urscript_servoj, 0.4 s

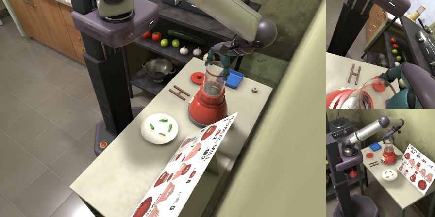R joints 23 60 45 78 -16 86 -137, 493 64 257, -1 1 -100, -93 37 1, 79, tips 14 -2 125, 23 95 127, 6 89 126, -10 43 56, -22 42 51. Torso joints 847. Base. Camera 738 -569 803, -40 51 -77, 79 62 0
servoj([0.3967, 1.0491, 0.7853, 1.3557, -0.2788, 1.5087, -2.3926])
rq_move(45)
set_thumb([0.014, -0.002, 0.125])
set_index([0.023, 0.095, 0.127])
set_middle([0.006, 0.089, 0.126])
set_ring([-0.010, 0.043, 0.056])
set_little([-0.022, 0.042, 0.051])
set_torso([0.847])
set_base([0.000, 0.000, 0.0000])

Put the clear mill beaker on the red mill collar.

servoj([0.3946, 1.0548, 0.7832, 1.3529, -0.2801, 1.5067, -2.3933])
rq_move(85)
set_thumb([0.016, 0.036, 0.124])
set_index([0.022, 0.085, 0.128])
set_middle([0.006, 0.072, 0.124])
